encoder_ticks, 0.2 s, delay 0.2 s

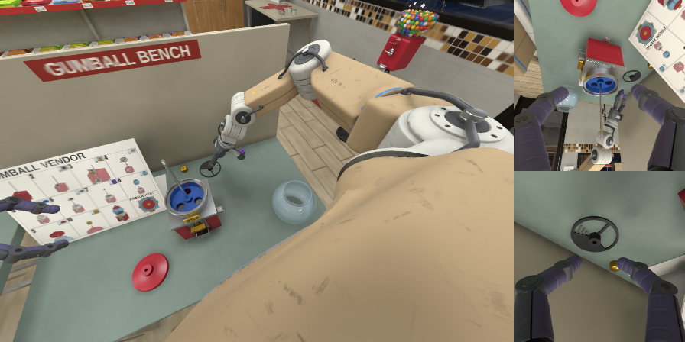R joints 88 36 -122 84 -31 -13 25, 532 -262 111, 45 18 -88, -36 93 0, 41, tips 0 -30 146, 0 28 147. L joints 106 37 -95 92 -67 29 -27, 428 150 335, -2 -50 -87, 100 -3 -1, 76, tips 0 47 146, 0 -46 147. Torso joints 565. Base. Head -44 53. Camera 72 -52 666, 43 -42 -80, -70 -71 0
3045,2458,665,3008,1699,1905,2337,41,0,-30,146,0,28,147,3251,2468,973,3099,1283,2377,1735,76,0,47,146,0,-46,147,565,0,0,2048,1542,2652

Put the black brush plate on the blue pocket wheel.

2972,2367,686,2856,1701,1901,2387,42,0,-30,147,0,29,147,3252,2467,973,3098,1282,2378,1735,76,0,47,146,0,-46,147,565,0,0,2048,1543,2652
